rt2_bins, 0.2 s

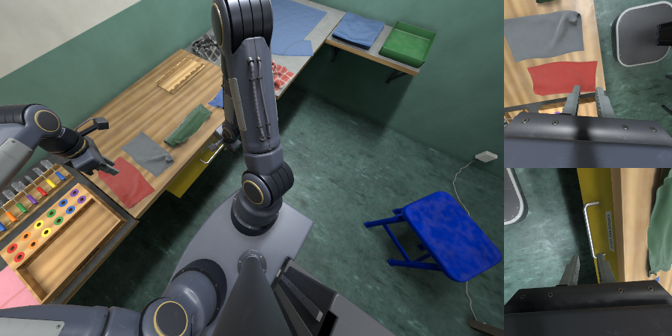R 359 -320 845, 41 0 -91, 91 -8 41, 29. L 502 24 1032, 0 0 -100, -97 26 0, 26. Base. Head -55 66. Camera 7 -50 1533, 23 -33 -91, -82 -57 0

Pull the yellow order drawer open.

0 140 131 101 125 109 135 188 128 128 128 128 128 128 196 128 128 128 128 128
